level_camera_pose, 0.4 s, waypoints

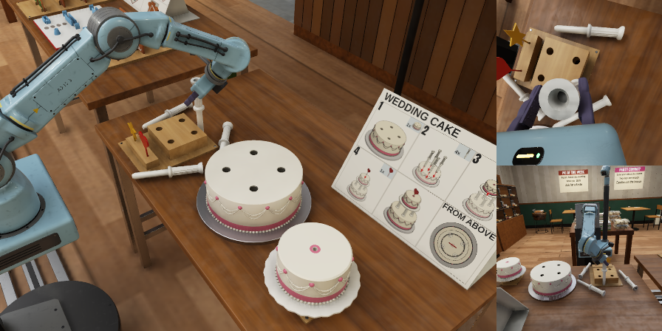R -153 692 1154, -58 76 28, 42 -1 91, 55. Camera 854, 0 65 76, 100 1 0
R462673539442576528542499591055

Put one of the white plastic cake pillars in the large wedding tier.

R462673538442576528542499591055
